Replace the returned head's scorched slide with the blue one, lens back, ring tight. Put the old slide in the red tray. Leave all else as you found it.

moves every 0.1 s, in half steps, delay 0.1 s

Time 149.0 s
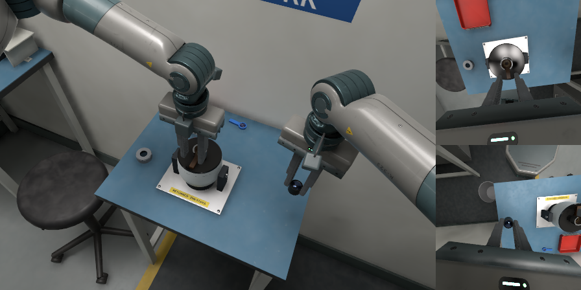C553 R549647328500600500420500560027e579575248 L491656352500600500592500461034e414565378

hold
hold
hold
R496498500
R494498501
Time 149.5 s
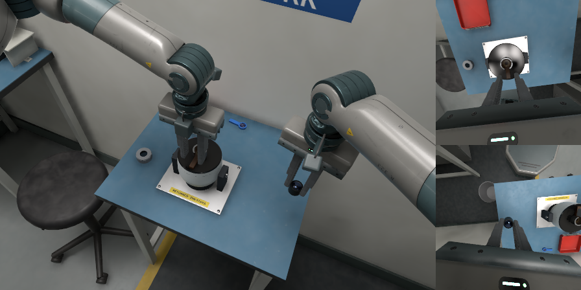C553 R549647328500600500420500560027e579575248 L491656351500600500592500461034e414566378

hold
hold
hold
L497514499
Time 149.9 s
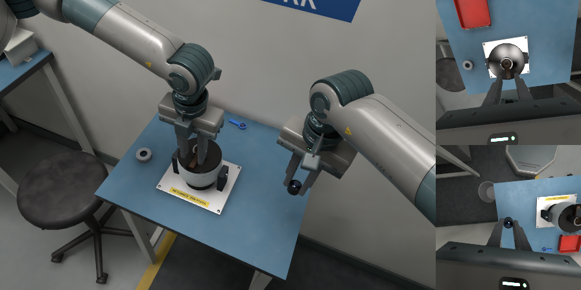C553 R549647328500600500420500560027e579575248 L491656352500600500592500461034e414566378

L498528501
L497538499
L499536498
L499526498
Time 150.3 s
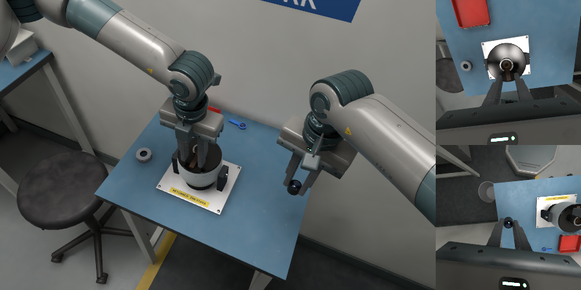C553 R549648328500600500420500560027e579575248 L491661352500600500592500461034e414568379

L497516499500500500466
hold
L497502499
hold
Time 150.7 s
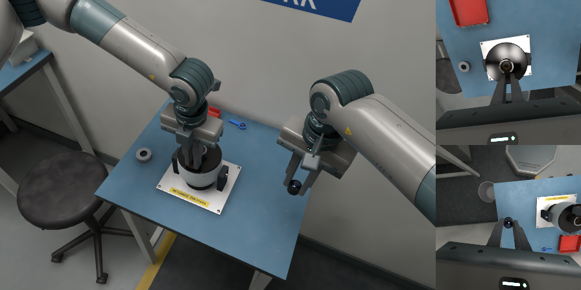C553 R549647328500600500420500560027e579575248 L491664352500600500592500461012e415570379

L499496498
L499482498
L498462501500502500500
L498436508500510500500
L495422523500522500500
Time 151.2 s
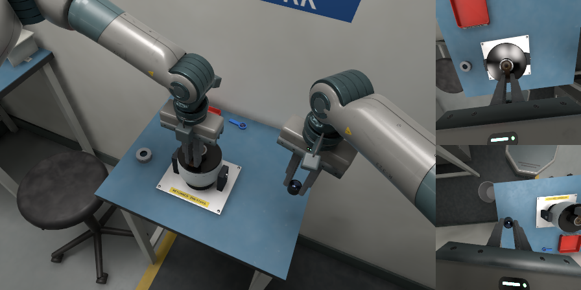C553 R549648328500600500420500560027e579575248 L491660352500600500592500460012e415569379

L494430565502532499500
L490452603500542500500e462500509
L488482632500546500500
L485504643500548500500
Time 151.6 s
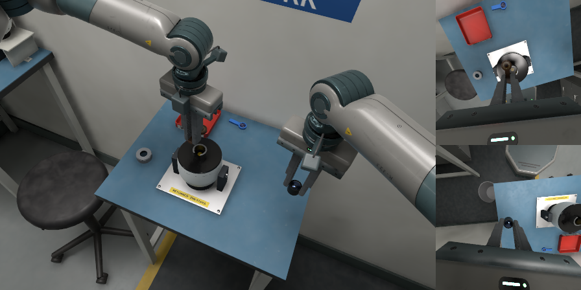C553 R549647328500600500420500560027e579575248 L491649364500600500582500443012e409566380

L486522645502548499500
L485532643502548499500
L486546637502548499500
L487562630502548499500
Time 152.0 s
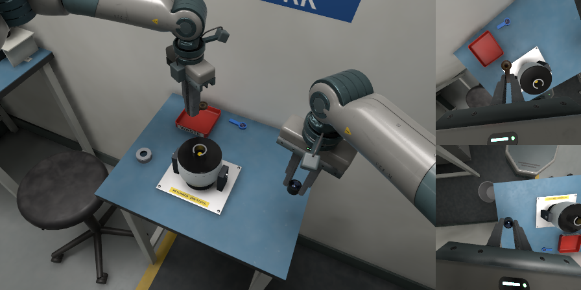C553 R549647328500600500420500560027e579575248 L488653389500600499562499422012e404573383

L487584619504548500500
L491602601504548500500
L493612575504548500500
L496610548502546499500
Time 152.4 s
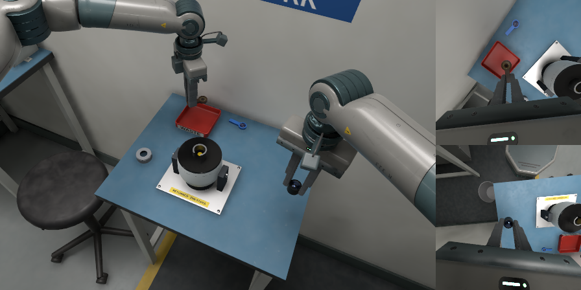C553 R549647328500600500420500560027e579575248 L487668409500600499537499407012e406584385

L497598524502540499500e521562500
L498578508502534499500e518548499
L498548501e512526498
Le511516499
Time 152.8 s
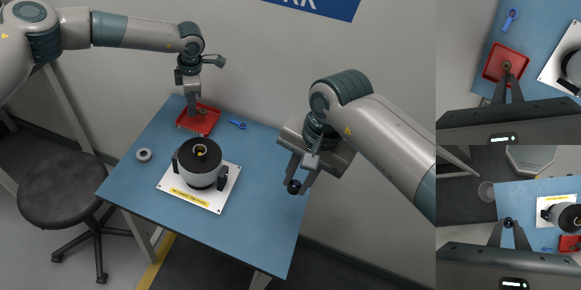C553 R549648328500600500420500560027e579575248 L486685414500600500514500401012e408595385

hold
hold
hold
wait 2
L501498497
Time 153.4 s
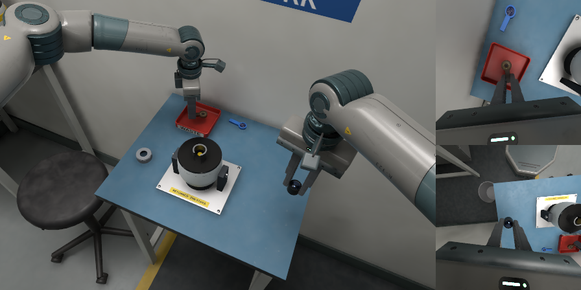C553 R549648328500600500420500560027e579575248 L486686414500600500512500401012e409597385

hold
hold
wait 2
L498522496
L498546496
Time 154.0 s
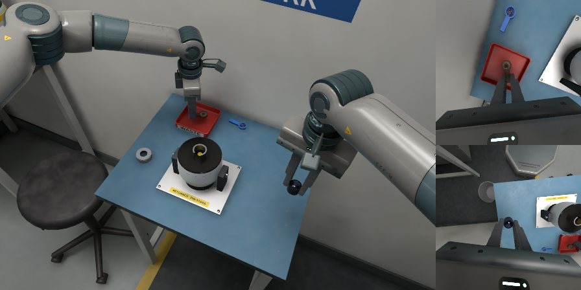C553 R549647328500600500420500560027e579575248 L486686414500600500512500401012e409597385

R499498498 L498552496500502500500
L499538498
hold
L497504499500500500518
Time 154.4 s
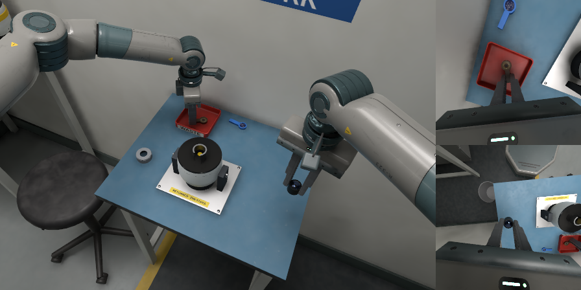C553 R549648328500600500420500560027e579575248 L487694414500600500512500401012e410601385

hold
hold
hold
L499496498
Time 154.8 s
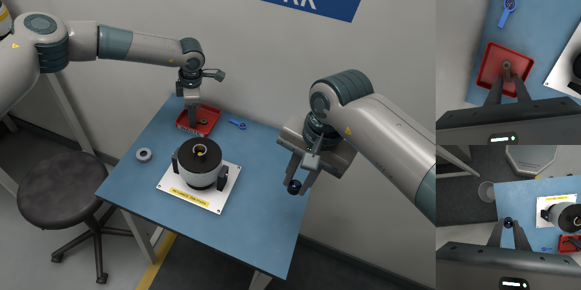C553 R549647328500600500420500560027e579575248 L486695414500600500512500401030e410602385

L499478498
L501458497500504500500
L502438495501530502500
L504430491501564506500
L520430482502598512500
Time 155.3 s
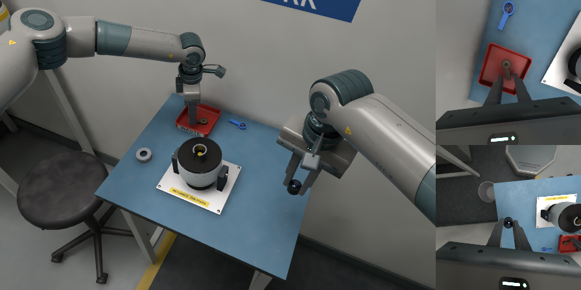C553 R549647328500600500420500560027e579575248 L487689414499600500507500400030e409599385

L539438476503618514540
L563452473508628514540e581474476
L578466476509632513534
L591478487513632511500
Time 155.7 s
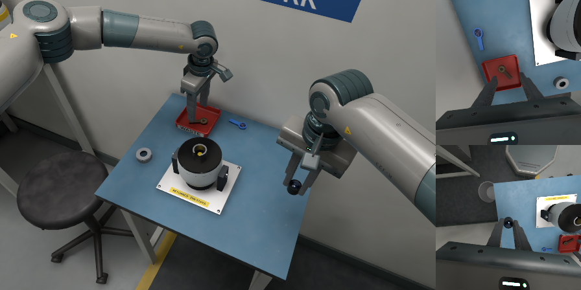C553 R549647328500600500420500560027e579575248 L492679411494600505445500416070e417593383

L596488500514632508500
L599500510516632505500
L597508520516632500500
L590520523515622499500
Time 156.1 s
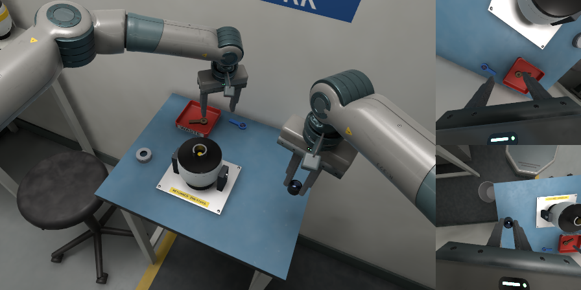C553 R549647328500600500420500560027e579575248 L509676410497598517402500482082e430592378

L578530526514606497500
L556546519510570497500
L533554514
L513542507
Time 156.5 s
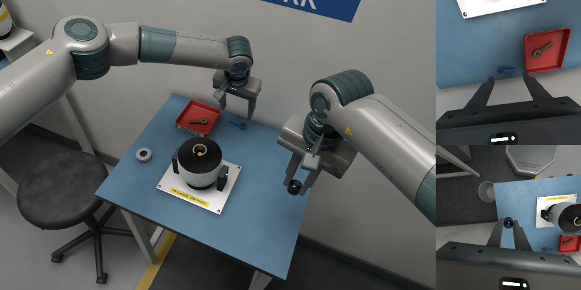C553 R549647328500600500420500560027e579575248 L524681414511597522411499545082e436598375

L503520501501502497500
L497504499
hold
hold
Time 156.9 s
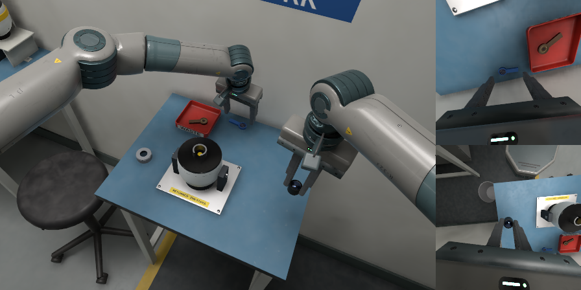C553 R549648328500600500420500560027e579575248 L526687415513597522413500549082e437602375

hold
hold
L496512497
L496528497
L496538497
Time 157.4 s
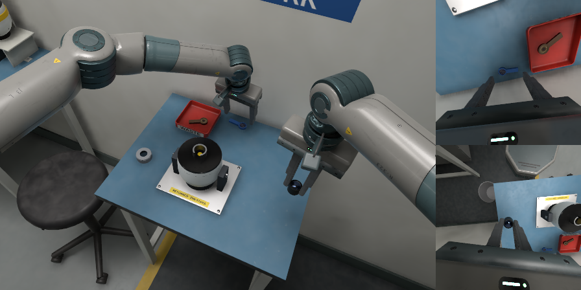C553 R549647328500600500420500560027e579575248 L526687415513597522413500549082e437603375

L499536498
L498528496
L496516497500500500479
hold
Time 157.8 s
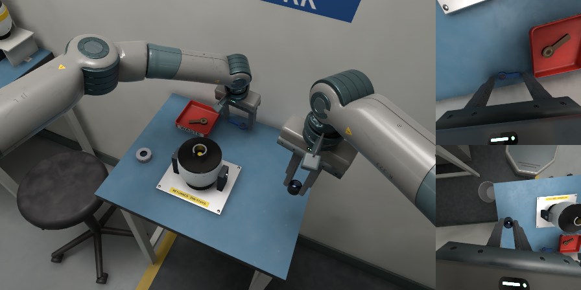C553 R549648328500600500420500560027e579575248 L526694415513597522413500549082e438607374

L497500499
hold
L499496498
L498486496500498500496
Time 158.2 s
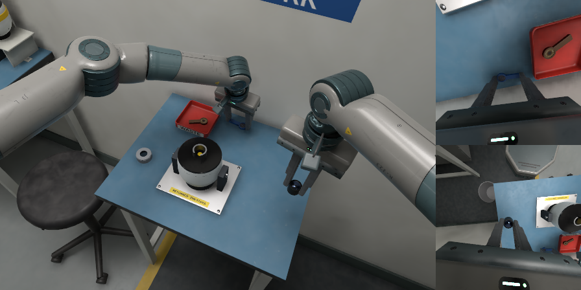C553 R549647328500600500420500560027e579575248 L526695415513597522413500549063e438607374

L498476492500492500500
L499468473500468500500
L500470454500440500500
L504480432500416500500
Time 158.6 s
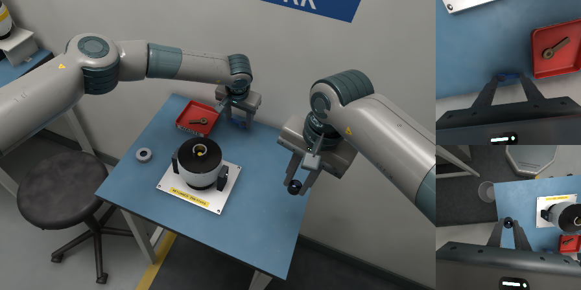C553 R549648328500600500420500560027e579575248 L526692414511597523410500543063e439605374

L503492423501404502500
L503506426501406502500e566500455
L501514436500418500500
L499520457500446500500
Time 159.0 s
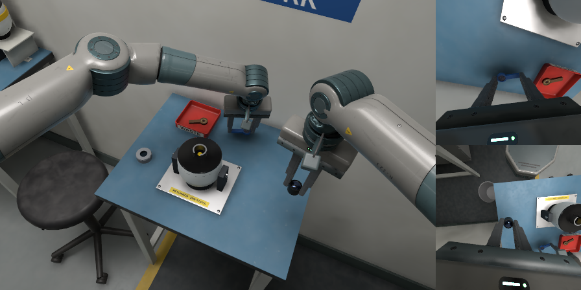C553 R549647328500600500420500560027e579575248 L527690402498597526400500492063e447602369

L498520476500472500500
L497518490
L496512497
hold
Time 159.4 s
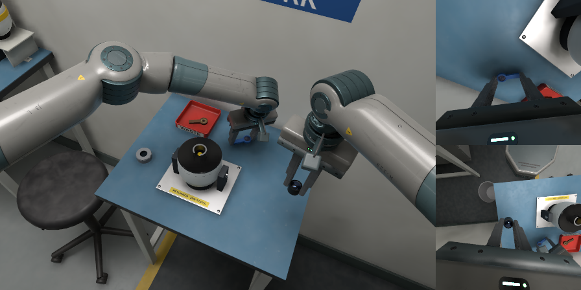C553 R549647328500600500420500560027e579576248 L527694396491597524405499468063e452604365

hold
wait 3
L496500500
hold
hold
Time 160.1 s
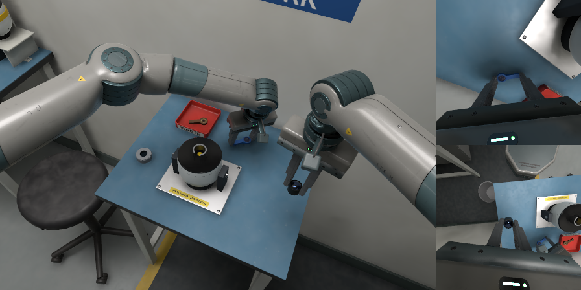C553 R549647328500600500420500560027e579576248 L527695396492597524405500468063e452605365

L494500501500500500513
hold
L496500500
hold
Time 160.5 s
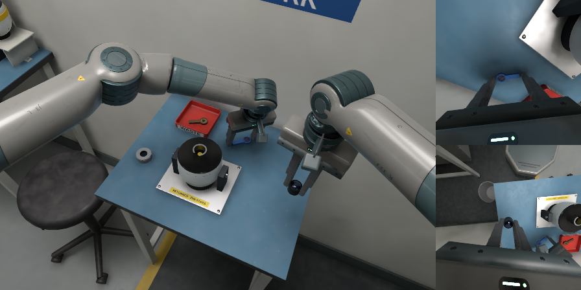C553 R549648328500600500420500560027e579576248 L527695397492597524405500468076e451605366

L497490499
L497474499
L496458497499482498500
L494450494493452495500
L492452490489420492500
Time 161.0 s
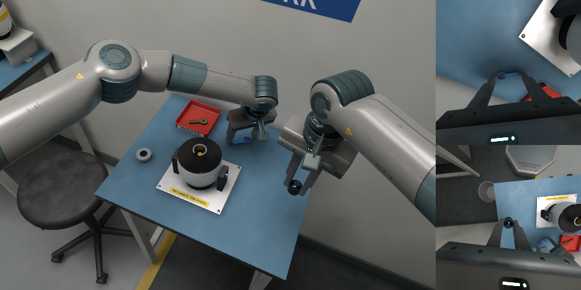C553 R549648328500600500420500560027e579576248 L527692397491597524406500466076e451603366

L491452491485398490500
L484460491486386487464
L476472490489382483500
L474492489492382482500
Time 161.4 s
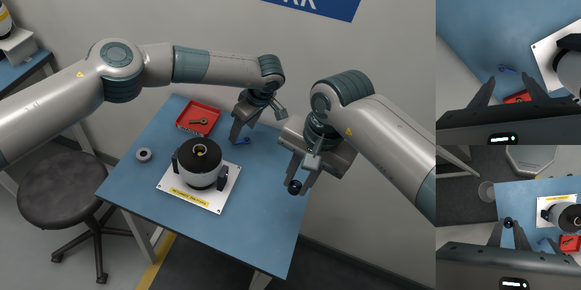C553 R549648328500600500420500560027e579576248 L526684395487599510438500422070e453601364

L480512493496382480500
L490526494497392481500
L496534497500408484500
L498530496501436490500
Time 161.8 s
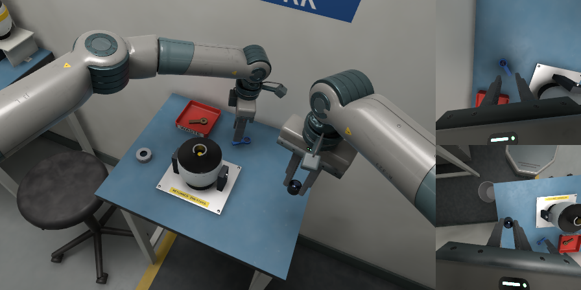C553 R549647328500600500420500560027e579576248 L522685394495600500503500400040e444602370

L498518496502464495500
hold
hold
hold
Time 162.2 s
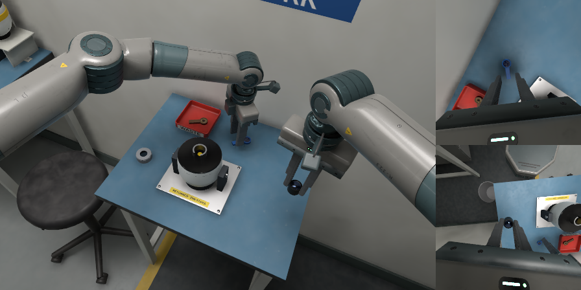C553 R549647328500600500420500560027e579576248 L523689394500600500532500405040e441603372

L498510501500502500500
L498524501
L498532501
L497530499
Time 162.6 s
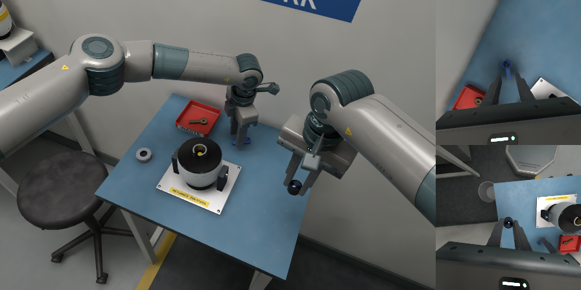C553 R549647328500600500420500560027e579576248 L523692394500600500532500405040e442605372

L499522498
L498512496
hold
L496500497
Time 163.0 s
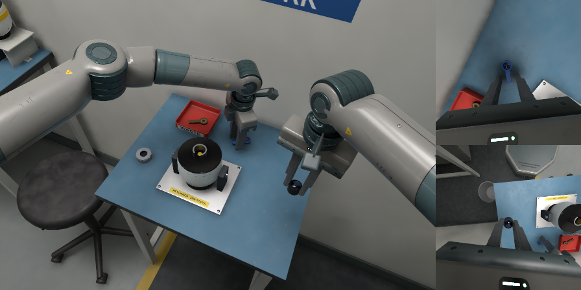C553 R549647328500600500420500560027e579576248 L523696394500600500532500405040e443608371

hold
L497498499500500500460
hold
hold
hold
